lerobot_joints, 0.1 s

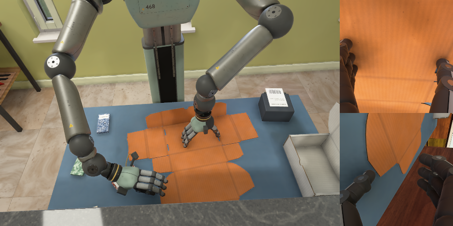R joints 61 33 -86 50 -29 36 44, 700 -137 60, 30 80 -53, 19 49 85, 69, tips 0 -44 145, 23 43 146, 0 43 146, -23 43 146. L joints 85 17 -119 91 -59 -5 75, 487 77 17, 0 -1 -100, -2 100 -1, 126, tips 0 76 145, 23 -74 146, 0 -74 147, -23 -74 146. Torso joints 803. Base. Camera 1023 -93 858, -64 5 -77, 15 99 -6
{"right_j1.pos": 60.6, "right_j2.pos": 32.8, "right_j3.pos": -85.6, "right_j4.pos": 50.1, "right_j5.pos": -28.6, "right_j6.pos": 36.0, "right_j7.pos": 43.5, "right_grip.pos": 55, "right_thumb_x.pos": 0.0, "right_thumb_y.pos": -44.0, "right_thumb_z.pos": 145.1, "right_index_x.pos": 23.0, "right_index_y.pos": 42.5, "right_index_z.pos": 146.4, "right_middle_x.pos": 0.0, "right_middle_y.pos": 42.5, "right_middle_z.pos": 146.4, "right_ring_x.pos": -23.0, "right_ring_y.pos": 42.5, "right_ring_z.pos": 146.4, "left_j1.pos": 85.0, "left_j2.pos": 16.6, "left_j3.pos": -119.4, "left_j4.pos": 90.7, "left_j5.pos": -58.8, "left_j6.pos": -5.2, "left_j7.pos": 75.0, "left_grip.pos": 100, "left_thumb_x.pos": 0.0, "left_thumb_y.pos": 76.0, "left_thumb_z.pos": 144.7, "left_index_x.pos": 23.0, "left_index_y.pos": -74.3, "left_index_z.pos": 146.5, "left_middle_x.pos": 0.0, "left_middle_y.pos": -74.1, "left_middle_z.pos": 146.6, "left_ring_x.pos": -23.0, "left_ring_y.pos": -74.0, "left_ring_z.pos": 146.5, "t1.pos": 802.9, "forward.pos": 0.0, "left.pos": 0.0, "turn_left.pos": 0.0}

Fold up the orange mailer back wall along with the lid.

{"right_j1.pos": 62.5, "right_j2.pos": 29.5, "right_j3.pos": -88.1, "right_j4.pos": 44.2, "right_j5.pos": -29.6, "right_j6.pos": 40.4, "right_j7.pos": 42.3, "right_grip.pos": 55, "right_thumb_x.pos": 0.0, "right_thumb_y.pos": -44.4, "right_thumb_z.pos": 145.1, "right_index_x.pos": 23.0, "right_index_y.pos": 42.6, "right_index_z.pos": 146.4, "right_middle_x.pos": 0.0, "right_middle_y.pos": 42.6, "right_middle_z.pos": 146.4, "right_ring_x.pos": -23.0, "right_ring_y.pos": 42.6, "right_ring_z.pos": 146.4, "left_j1.pos": 83.4, "left_j2.pos": 15.9, "left_j3.pos": -120.5, "left_j4.pos": 88.8, "left_j5.pos": -57.3, "left_j6.pos": -5.5, "left_j7.pos": 73.0, "left_grip.pos": 93, "left_thumb_x.pos": 0.0, "left_thumb_y.pos": 51.2, "left_thumb_z.pos": 151.7, "left_index_x.pos": 23.0, "left_index_y.pos": -62.9, "left_index_z.pos": 150.4, "left_middle_x.pos": 0.0, "left_middle_y.pos": -67.0, "left_middle_z.pos": 149.3, "left_ring_x.pos": -23.0, "left_ring_y.pos": -68.9, "left_ring_z.pos": 148.5, "t1.pos": 801.4, "forward.pos": 0.0, "left.pos": -0.1, "turn_left.pos": 0.0}
